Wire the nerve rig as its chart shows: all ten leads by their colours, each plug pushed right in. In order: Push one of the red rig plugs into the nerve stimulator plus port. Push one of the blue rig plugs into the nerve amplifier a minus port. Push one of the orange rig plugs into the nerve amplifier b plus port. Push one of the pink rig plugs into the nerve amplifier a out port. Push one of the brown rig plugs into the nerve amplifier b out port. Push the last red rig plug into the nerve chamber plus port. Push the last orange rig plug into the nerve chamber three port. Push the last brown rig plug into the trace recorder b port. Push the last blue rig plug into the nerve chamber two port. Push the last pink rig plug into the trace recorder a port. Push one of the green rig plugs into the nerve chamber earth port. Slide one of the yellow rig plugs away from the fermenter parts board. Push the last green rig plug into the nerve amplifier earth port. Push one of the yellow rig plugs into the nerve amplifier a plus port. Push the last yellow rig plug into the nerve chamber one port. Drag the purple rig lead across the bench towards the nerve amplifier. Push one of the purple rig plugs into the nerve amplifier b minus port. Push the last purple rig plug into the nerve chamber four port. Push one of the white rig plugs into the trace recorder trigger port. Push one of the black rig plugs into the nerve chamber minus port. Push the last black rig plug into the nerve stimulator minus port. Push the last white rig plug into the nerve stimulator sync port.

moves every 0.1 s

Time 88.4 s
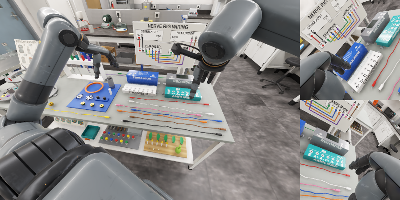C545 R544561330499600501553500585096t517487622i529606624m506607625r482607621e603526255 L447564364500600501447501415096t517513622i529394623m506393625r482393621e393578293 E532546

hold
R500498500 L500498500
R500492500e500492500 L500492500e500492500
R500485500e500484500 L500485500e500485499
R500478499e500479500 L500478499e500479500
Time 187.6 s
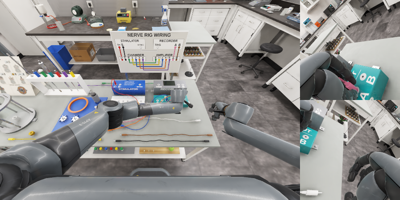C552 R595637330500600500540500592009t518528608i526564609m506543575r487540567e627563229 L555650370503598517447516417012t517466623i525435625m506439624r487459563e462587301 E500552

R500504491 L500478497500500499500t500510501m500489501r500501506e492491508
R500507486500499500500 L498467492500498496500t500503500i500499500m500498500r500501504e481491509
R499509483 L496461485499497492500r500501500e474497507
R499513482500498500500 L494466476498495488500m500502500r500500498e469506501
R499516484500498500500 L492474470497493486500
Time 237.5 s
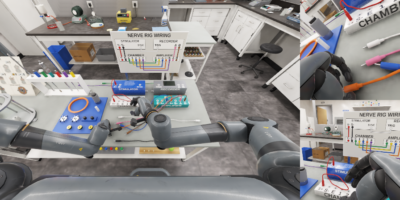C552 R478613326438575526506472596027t517525623i526569624m506569625r487540566e596590285 L432666318500600500549500413009t517472608i525436609m506456575r487460566e381558276 E500552

hold
L498499499
L497499499
hold
hold
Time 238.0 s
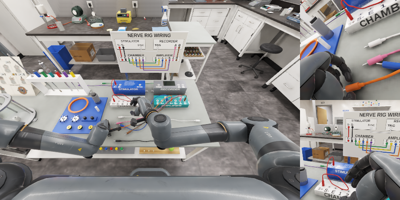C552 R478613326438575526506472596027t517525623i526569624m506569625r487540566e596590285 L432666318500600499549500413009t517472608i525436609m506456575r487460566e381557275 E500552

hold
Lt500495500i500505500
hold
Li500505500
Lt500498500i500505500
Lt500498500i500505500
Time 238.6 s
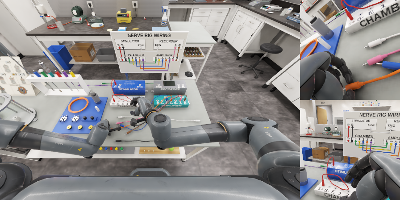C552 R478613326438575526506472596027t517525623i526569624m506569625r487540566e596590285 L432666318500600499549500413001t517467608i525442609m506456575r487460566e381557275 E500552

Lt500502499i500501499
L500501500t500499498i500502498m500500499r500500499
Lt501496497i500504497m500500497r500500497
L500501500
L500501500t501495498i500505498m500500497r500500497
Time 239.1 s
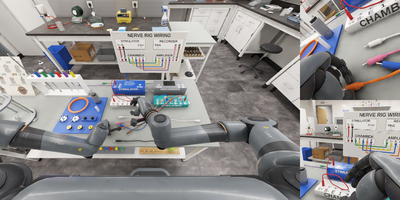C552 R478613326438575526506472596027t517525623i526569624m506569625r487540566e596590285 L432666318500600499549500413000t517467607i525444608m506456572r487460564e381557275 E500552

L500501500m500500497r500500497
L500501500t501495499m500500497r500500497
Lm500500497r500500497
Lm500500497r500500497
hold
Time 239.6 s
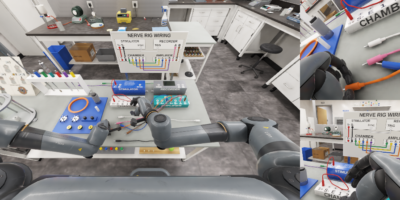C552 R478613326438575526506472596027t517525623i526569624m506569625r487540566e596590285 L432666318500600500549500413000t517467607i525445608m506456567r487460559e381558275 E500552

Lm500500497r500499498
hold
hold
L500491500t501493498i499507497m500499499r500499499
L500479502t501491497i499508496
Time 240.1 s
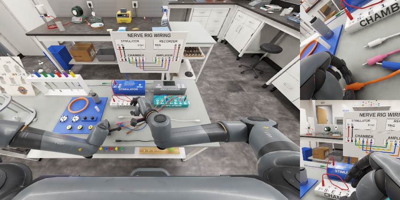C552 R478613326438575526506472596027t517525623i526569624m506569625r487540566e596590285 L432665318500600499549500413000t517466607i525445609m506456564r487459557e381557275 E500552

L503468512499501497500t501490496i499509495m500499499r500499499
L508465522497502493500t502490496i499510495
L513469521495504488500
L517476513494505485500i499510494
L518482505493505484500
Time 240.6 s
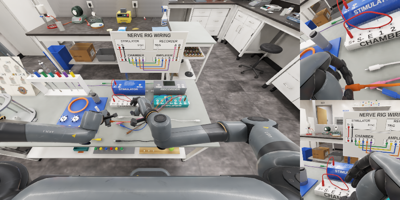C552 R478613326438575526506472596027t517525623i526569624m506569625r487540566e595590285 L437649325516599493543487411000t516465607i525445609m506455564r486458556e378545269 E500552

L518485499493505483500
L518487495494505483500e498487490
L518488493494505483500e499487492
L519489498493505483500e500490497
L519489504493505484500
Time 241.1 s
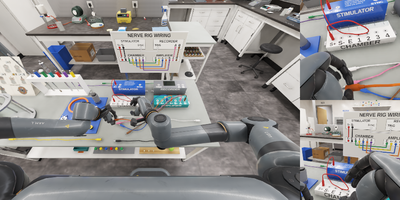C552 R478613326438575526506472596027t517525623i526569624m506569625r487540566e596590285 L448642323544587478527464411000t516465607i525445609m506455564r486458556e377539265 E500552

L519489507494505484500
L518490507494505484500
R497503503 L517490507493505484500
R494506505 L516490508494504485500
R490512503 L514492507495503488500e508495515
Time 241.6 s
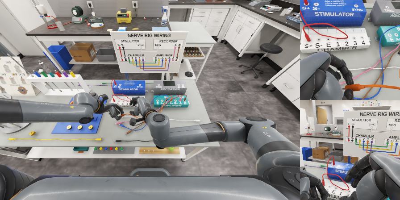C552 R476614328438575526506472596027t517525623i526569624m506569625r487540566e594591286 L459635327564568464506449414000t516465607i525445609m506455564r486458556e380534272 E500552

R485517497 L511494504496503490500
R484517496 L507496501497502494500
R487513498 L503498500499501498500
R493507499
hold
